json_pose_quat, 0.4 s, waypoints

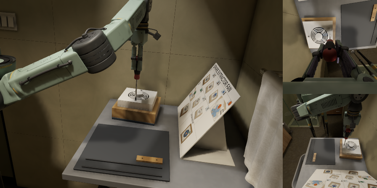R 718 157 264, 0 0 -100, -45 -89 0, 31. Base. Camera 496 -749 522, 24 89 -39, 97 -23 7
{"arm": {"position": [0.718, 0.157, 0.264], "rotation": [0.000, -0.972, 0.233, -0.001], "gripper": 0.031}, "base": [0.000, 0.000, 0.000]}

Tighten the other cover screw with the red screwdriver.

{"arm": {"position": [0.709, 0.122, 0.280], "rotation": [-0.005, -0.971, 0.237, -0.027], "gripper": 0.020}}
